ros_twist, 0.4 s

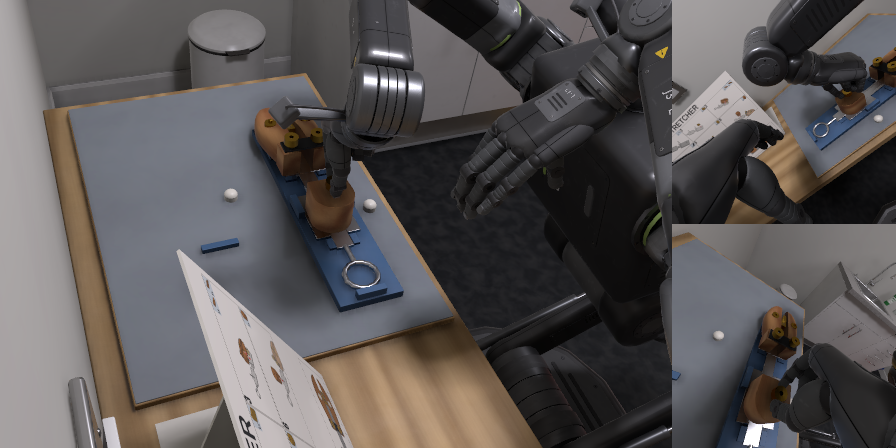R 450 -63 95, 2 2 -100, -13 -99 -2, 7, tips 15 31 124, 15 63 125, 7 45 63, -10 43 56, -22 42 51. L 310 107 208, 0 0 -100, -100 0 0, 96, tips 15 12 123, 21 -106 124, 4 -106 125, -13 -107 122, -28 -104 102. Camera 715 605 718, -27 -66 -70, -95 30 9

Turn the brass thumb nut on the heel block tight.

right_twist: {linear: {x: 0.001, y: 0.001, z: 0.010}, angular: {x: 0.00, y: 0.00, z: 0.26}}
right_gripper: {position: 0.010}
right_thumb: {thumb_x: -0.002, thumb_y: -0.014, thumb_z: 0.002}
right_index: {index_x: -0.003, index_y: 0.016, index_z: 0.004}
right_middle: {middle_x: 0.000, middle_y: 0.000, middle_z: -0.006}
right_ring: {ring_x: 0.000, ring_y: 0.001, ring_z: -0.004}
right_little: {little_x: -0.001, little_y: 0.000, little_z: -0.003}
left_twist: {linear: {x: 0.000, y: 0.000, z: 0.000}, angular: {x: 0.00, y: 0.00, z: 0.00}}
left_gripper: {position: 0.096}
left_thumb: {thumb_x: 0.000, thumb_y: 0.000, thumb_z: 0.000}
left_index: {index_x: 0.000, index_y: 0.000, index_z: 0.000}
left_middle: {middle_x: 0.000, middle_y: 0.000, middle_z: 0.000}
left_ring: {ring_x: 0.000, ring_y: 0.000, ring_z: 0.000}
left_little: {little_x: 0.000, little_y: 0.000, little_z: 0.000}
